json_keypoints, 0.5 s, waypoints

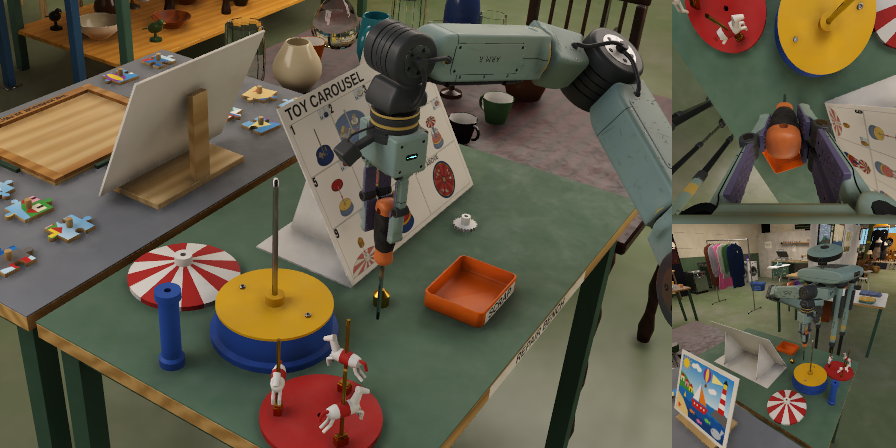R 619 179 188, 0 0 -100, 96 -27 0, 31. Base. Camera -20 1034 835, 55 -65 -52, -74 -67 4
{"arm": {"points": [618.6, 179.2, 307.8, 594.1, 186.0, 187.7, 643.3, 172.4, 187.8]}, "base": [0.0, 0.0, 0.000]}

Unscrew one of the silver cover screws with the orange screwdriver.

{"arm": {"points": [621.1, 197.2, 332.7, 605.7, 211.0, 212.6, 636.7, 183.2, 212.7]}, "base": [-0.1, 0.0, 0.000]}
